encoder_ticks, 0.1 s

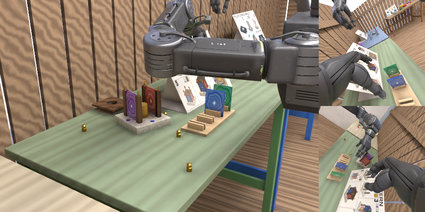R joints 164 69 -138 97 138 -81 -38, 422 -320 383, 0 0 -100, 45 89 0, 21, tips 12 23 104, 20 56 105, 6 56 105, -8 33 55, -18 33 50. L joints 90 21 -75 101 106 -59 -3, 414 -109 259, -18 -18 -97, -11 98 -16, 81, tips 13 11 103, 20 -89 104, 6 -90 105, -9 -34 55, -18 -33 50. Torso joints 731. Base. Camera 30 973 502, 43 -83 -36, -89 -46 -1
3911,2829,479,3156,3619,1127,1613,21,12,23,104,20,56,105,6,56,105,-8,33,55,-18,33,50,3072,2286,1193,3193,3258,1379,2015,81,13,11,103,20,-89,104,6,-90,105,-9,-34,55,-18,-33,50,731,0,0,2048

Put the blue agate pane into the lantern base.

3910,2828,479,3156,3620,1128,1614,21,12,22,104,20,56,105,6,56,105,-8,33,55,-18,33,51,3160,2186,1090,3184,3243,1392,1985,81,13,10,103,20,-89,104,6,-90,105,-9,-34,56,-18,-32,51,731,0,0,2048
